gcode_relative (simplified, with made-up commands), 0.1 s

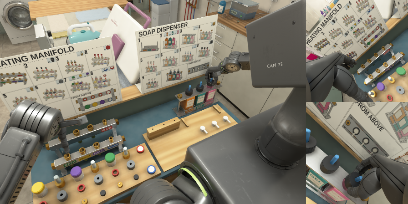R 584 -385 152, 0 -2 -100, 100 0 0, 32, tips 12 16 104, 18 61 106, 4 61 105, -11 55 102, -23 56 92. L 401 347 332, 0 0 -100, -100 0 0, 81, tips 13 10 103, 18 -89 104, 3 -90 105, -11 -90 102, -24 -88 86. Base. Camera -13 275 794, 64 -33 -69, -46 -89 1

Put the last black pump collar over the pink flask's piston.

T1 G91 G1 X0.0 Y0.0 Z0.0 A0.0 B0.0 C0.0 S17.4
